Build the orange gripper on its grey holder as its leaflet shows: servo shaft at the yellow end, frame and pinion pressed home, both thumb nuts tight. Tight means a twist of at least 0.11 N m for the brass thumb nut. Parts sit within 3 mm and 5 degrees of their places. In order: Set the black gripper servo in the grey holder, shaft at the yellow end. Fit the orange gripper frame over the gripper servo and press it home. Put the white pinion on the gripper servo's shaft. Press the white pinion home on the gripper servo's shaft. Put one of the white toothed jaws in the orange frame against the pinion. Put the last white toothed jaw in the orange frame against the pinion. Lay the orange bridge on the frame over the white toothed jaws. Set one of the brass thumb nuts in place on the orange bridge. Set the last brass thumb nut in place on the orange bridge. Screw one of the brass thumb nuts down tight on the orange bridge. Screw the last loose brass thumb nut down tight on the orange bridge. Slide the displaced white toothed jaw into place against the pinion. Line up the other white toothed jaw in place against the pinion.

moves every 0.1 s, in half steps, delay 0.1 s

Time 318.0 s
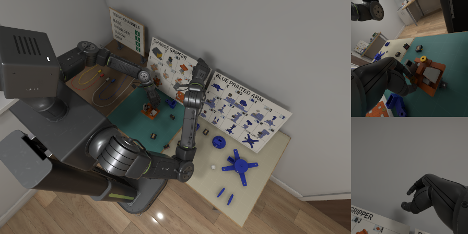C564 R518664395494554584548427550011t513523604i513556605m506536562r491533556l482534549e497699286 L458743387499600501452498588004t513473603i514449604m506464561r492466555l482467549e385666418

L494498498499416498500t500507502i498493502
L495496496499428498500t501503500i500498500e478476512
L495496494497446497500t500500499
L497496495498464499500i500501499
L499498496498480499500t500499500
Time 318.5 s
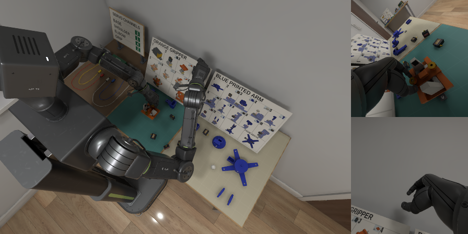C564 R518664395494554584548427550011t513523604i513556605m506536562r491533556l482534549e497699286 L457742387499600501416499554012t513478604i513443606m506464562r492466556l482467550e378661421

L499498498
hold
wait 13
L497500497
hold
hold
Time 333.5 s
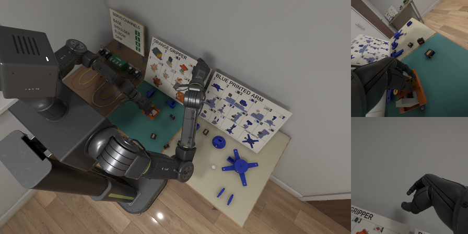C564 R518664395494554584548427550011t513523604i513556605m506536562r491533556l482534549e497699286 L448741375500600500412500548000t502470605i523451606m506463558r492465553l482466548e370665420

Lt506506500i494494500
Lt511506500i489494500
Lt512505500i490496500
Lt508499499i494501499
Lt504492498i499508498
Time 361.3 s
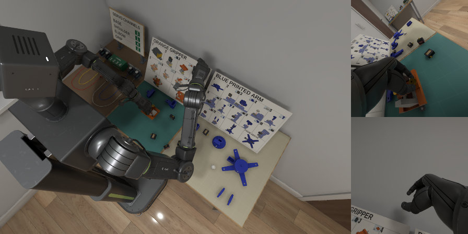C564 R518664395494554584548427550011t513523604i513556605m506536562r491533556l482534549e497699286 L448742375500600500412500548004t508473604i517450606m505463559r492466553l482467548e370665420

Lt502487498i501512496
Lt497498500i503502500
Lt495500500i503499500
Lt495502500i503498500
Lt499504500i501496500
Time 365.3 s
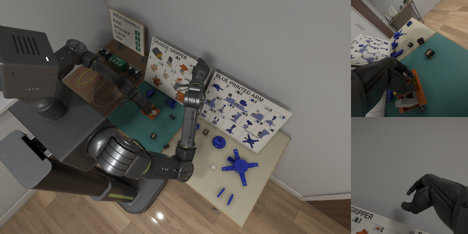C564 R518664395494554584548427550011t513523604i513556605m506536562r491533556l482534549e497699286 L448742375500600500412500548002t507472605i519451606m505463559r492466553l482467548e370665420

Lt496498500i502501500
Lt495501500i504499500
Lt496502500i504498500
Lt500505499i500496499
Lt506507500i495494500
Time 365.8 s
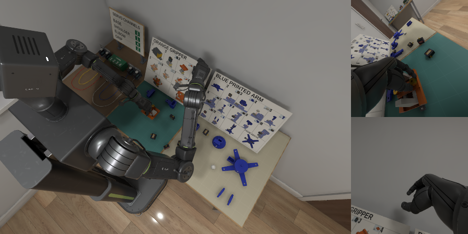C564 R518664395494554584548427550011t513523604i513556605m506536562r491533556l482534549e497699286 L448742375500600500412500548001t500471605i524451606m505463559r492466553l482467548e370665420

Lt511507500i490494500
Lt512505500i490496500
Lt508499499i494502499
Lt504492498i498508498
Lt501487498i501513498
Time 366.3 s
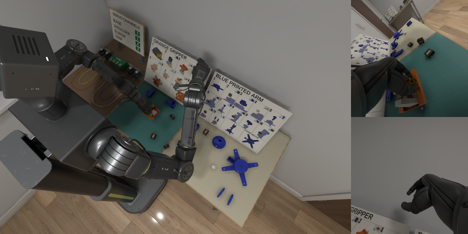C564 R518664395494554584548427550011t513523604i513556605m506536562r491533556l482534549e497699286 L448742375500600500412500548011t513478604i514445606m505463559r492466553l482467548e370665420

Lt498488498i501512498
hold
Lt497489497i502511496
Li503512496
Lt498488497i504512496
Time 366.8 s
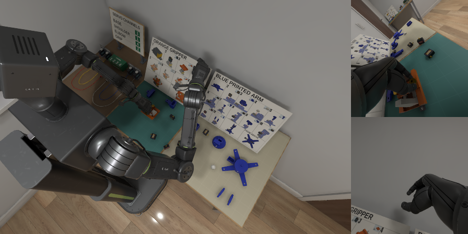C564 R518664395494554584548427550011t513523604i513556605m506536562r491533556l482534549e497699286 L448742375500600500412500548005t512473605i513449606m505463559r492466553l482467548e370665420

Lt498487497
Li503512496
Lt500487497i501512496
Li500512496
Lt497498500i502502500
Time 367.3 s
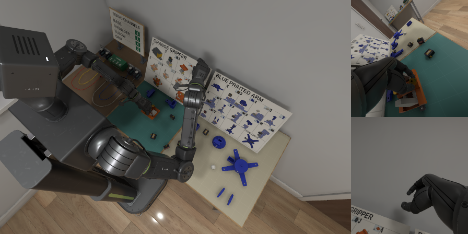C564 R518664395494554584548427550011t513523604i513556605m506536562r491533556l482534549e497699286 L448742375500600500412500548001t506471604i520451606m505463559r492466553l482467548e370665420

Lt496500500i503500500
Lt495502500i504498500
Lt498503500i502497500
Lt503506500i497495500
Lt509507500i491494500
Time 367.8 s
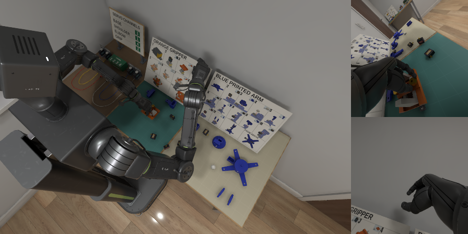C564 R518664395494554584548427550011t513523604i513556605m506536562r491533556l482534549e497699286 L448742375500600500412500548002t500472604i525451606m505463559r492466553l482467548e370665420

Lt512505500i488495500
Lt510501500i492499500
Lt505495499i497506499
Lt502489498i501512498
Lt501487497i502513497
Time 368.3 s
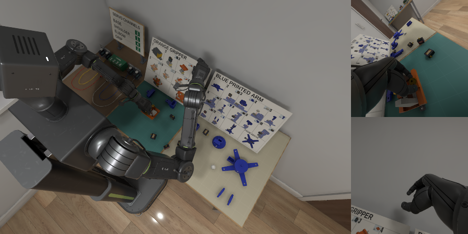C564 R518664395494554584548427550011t513523604i513556605m506536562r491533556l482534549e497699286 L448742375500600500412500548009t513476604i513446606m505463559r492466553l482467548e370665420

Lt498489498i502512497
hold
Lt498489497
Lt498488497i502512496
Li503512496
Lt498487497i503512496
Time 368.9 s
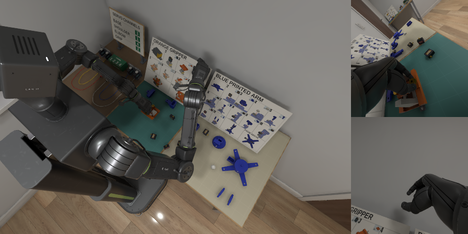C564 R518664395494554584548427550011t513523604i513556605m506536562r491533556l482534549e497699286 L448742375500600500412500548005t511473605i514449606m505463559r492466553l482467548e370665420

Lt499487497i503513496
Lt500487497
Lt502487498i500513496
Lt496499500i502501500
Lt495502500i504498500
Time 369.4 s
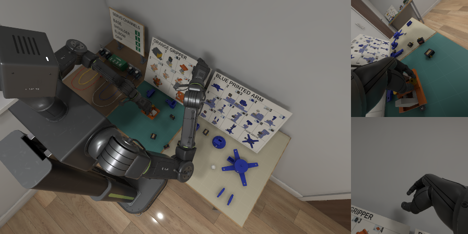C564 R518664395494554584548427550011t513523604i513556605m506536562r491533556l482534549e497699286 L448742375500600500412500548000t504470604i522453606m505463559r492466553l482467548e370665420

Lt496503500
Lt501505500i499495500
Lt507506500i493494500
Lt512506500i489494500
Lt511503500i490498500
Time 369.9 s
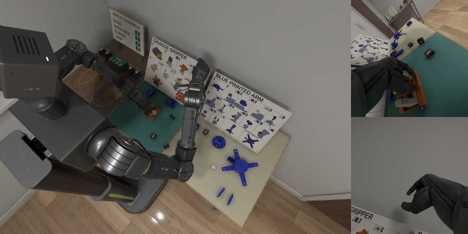C564 R518664395494554584548427550011t513523604i513556605m506536562r491533556l482534549e497699286 L448742375500600500412500548006t503474605i522448606m505463559r492466553l482467548e370665420

Lt507498499i495503499
Lt503491498i499509498
Lt501487497i501513497
Lt498489498i502512497
hold
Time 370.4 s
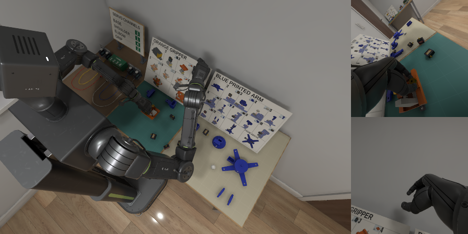C564 R518664395494554584548427550011t513523604i513556605m506536562r491533556l482534549e497699286 L448742375500600500412500548005t514474604i513449605m505463559r492466553l482467548e370665420

hold
Lt498489497i502511496
Lt498488497i503512496
Lt498487497
Li503512496
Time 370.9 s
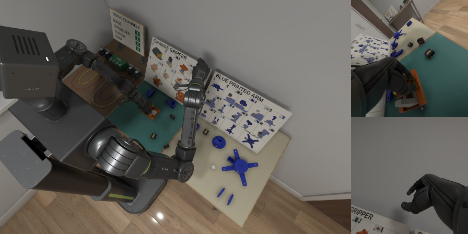C564 R518664395494554584548427550011t513523604i513556605m506536562r491533556l482534549e497699286 L448742375500600500412500548004t510473604i515450606m505463559r492466553l482467548e370665420

Lt500487497i501513496
Lt501487498
Lt497498500i502502500
Lt495501500i503499500
Lt495502500i504498500
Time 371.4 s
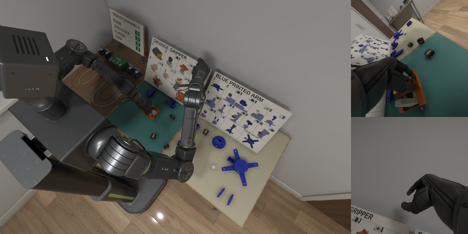C564 R518664395494554584548427550011t513523604i513556605m506536562r491533556l482534549e497699286 L448742375500600500412500548000t504470605i521452606m505463559r492466553l482467548e370665420

Lt498504500i501497500
Lt505506500i496494500
Lt511506500i491494500
Lt512505500i489495500
Lt509500499i493500499
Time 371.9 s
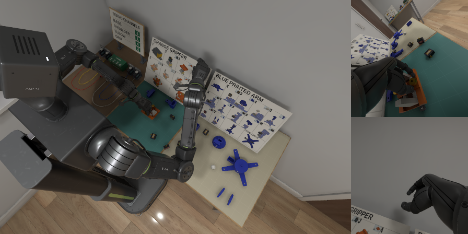C564 R518664395494554584548427550011t513523604i513556605m506536562r491533556l482534549e497699286 L448742375500600500412500548010t508477605i518446606m505463559r492466553l482467548e370665420

Lt504494499i497507499
Lt502488498i501512498
Lt500487497i501513497
Lt498489497i502512497
Lt497490497
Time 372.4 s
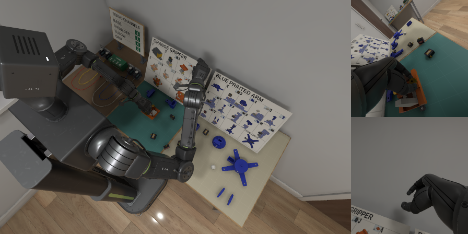C564 R518664395494554584548427550011t513523604i513556605m506536562r491533556l482534549e497699286 L448742375500600500412500548005t514474604i513449606m505463559r492466553l482467548e370665420

Lt497489497i503512496
Lt498488497i503512496
Lt498488497i503512496
Lt499487497
Li502512496
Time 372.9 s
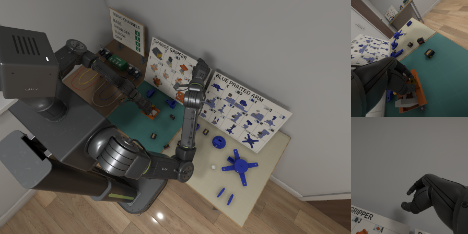C564 R518664395494554584548427550011t513523604i513556605m506536562r491533556l482534549e497699286 L448742375500600500412500548004t509473604i517450606m505463559r492466553l482467548e370665420

Lt501487498i501512496
Li500512496
Lt496500500i503500500
Lt495502500i504498500
Lt497504500i503497500
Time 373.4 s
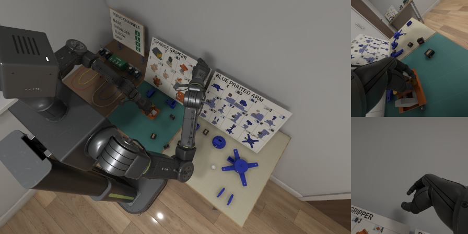C564 R518664395494554584548427550011t513523604i513556605m506536562r491533556l482534549e497699286 L448742375500600500412500548000t503469604i522453606m505463559r492466553l482467548e370665420

Lt502506500i498495500
Lt508507500i492494500
Lt512506500i488494500
Lt510502500i491498500
Lt506496499i496504499
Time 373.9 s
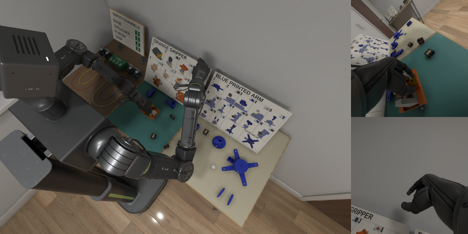C564 R518664395494554584548427550011t513523604i513556605m506536562r491533556l482534549e497699286 L448742375500600500412500548010t508477604i518446606m505463559r492466553l482467548e370665420

Lt502490498i500510498
Lt501487497i501513497
Lt498489498i501512498
Li502511497
Li503511496
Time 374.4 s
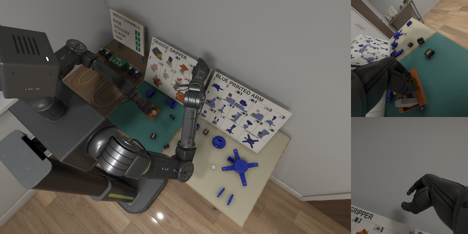C564 R518664395494554584548427550011t513523604i513556605m506536562r491533556l482534549e497699286 L448742375500600500412500548005t513474604i513449606m505463559r492466553l482467548e370665420

Lt498488497i503512496
Lt498488497i503512496
Lt499487497
Lt499487497i502512496
Lt500487498i501512497
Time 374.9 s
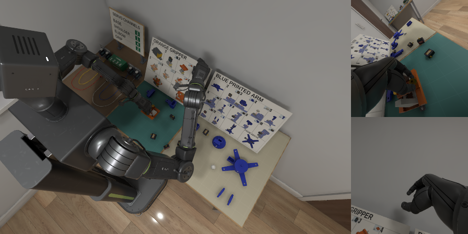C564 R518664395494554584548427550011t513523604i513556605m506536562r491533556l482534549e497699286 L448742375500600500412500548003t508473604i517450606m505463559r492466553l482467548e370665420

Li500512497
Lt497498500i503502500
Lt496501500i505499500
Lt496502499i505498499
Lt499504500i500496500
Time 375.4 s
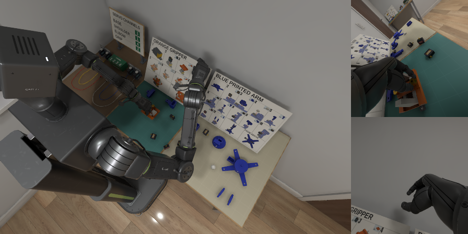C564 R518664395494554584548427550011t513523604i513556605m506536562r491533556l482534549e497699286 L448742375500600500412500548000t502470605i523452606m505463559r492466553l482467548e370665420

L499500498t505507500i494494500
Lt511507500i489494500
Lt512505500i490496500
Lt508499499i494501499
Lt504492499i499508499
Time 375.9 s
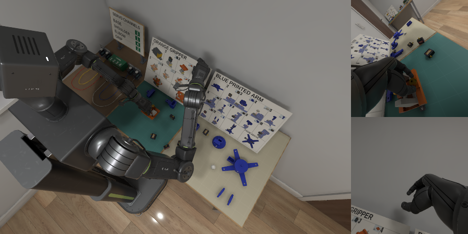C564 R518664395494554584548427550011t513523604i513556605m506536562r491533556l482534549e497699286 L448742375500600500412500548012t512478604i514445606m505463559r492466553l482467548e370665420

Lt501487497i501513497
Lt498488497i501513497
Li501511497
Li502511497
Lt499489497i503511496
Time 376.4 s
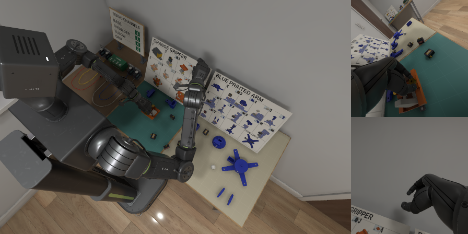C564 R518664395494554584548427550011t513523604i513556605m506536562r491533556l482534549e497699286 L448742375500600500412500548005t511474604i513449606m505463559r492466553l482467548e370665420

Lt499488497
Lt498487497i503512496
Lt499487498i503512497
Lt499486498
Li501513496
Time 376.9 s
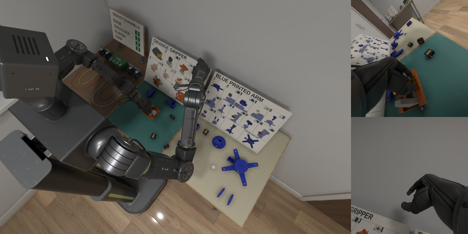C564 R518664395494554584548427550011t513523604i513556605m506536562r491533556l482534549e497699286 L448742375500600500412500548003t508473604i518450606m505463559r492466553l482467548e370665420

Lt496497500i502503500
Lt496500500i504500500
Lt495502500i504498500
Lt498503499i502497499
Lt503505499i496494499
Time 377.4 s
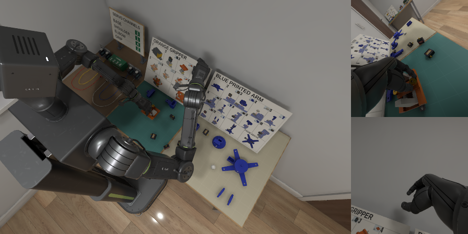C564 R518664395494554584548427550011t513523604i513556605m506536562r491533556l482534549e497699286 L448742375500600500412500548001t501471605i524452606m505463559r492466553l482467548e370665420

Lt510506500i491494500
Lt512506500i488495500
Lt509502500i492499500
Lt505495499i497505499
Lt502489498i501511498
